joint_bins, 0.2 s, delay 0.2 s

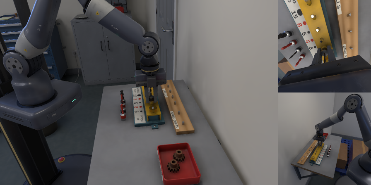R joints -18 45 81 0 54 78, 529 152 68, 0 0 -100, 87 50 0, 20. Torso joints 531. Base. Camera 815 -479 502, -41 76 -50, 90 44 -7

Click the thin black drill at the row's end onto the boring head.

128 129 129 128 126 128 0 128 128 128 128
